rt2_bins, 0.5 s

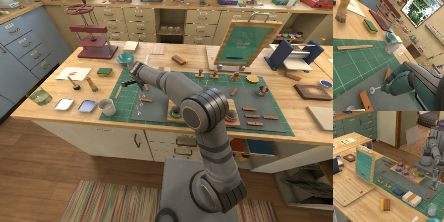R 504 356 79, 0 0 -100, 96 27 0, 0, tips 13 32 105, 14 44 106, 5 36 61. Base. Head 6 54. Camera 12 167 572, 58 6 -81, 10 -99 0

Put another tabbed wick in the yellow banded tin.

0 128 128 130 128 128 128 254 128 128 128 128 128 128 128 128 128 128 128 128 128 128
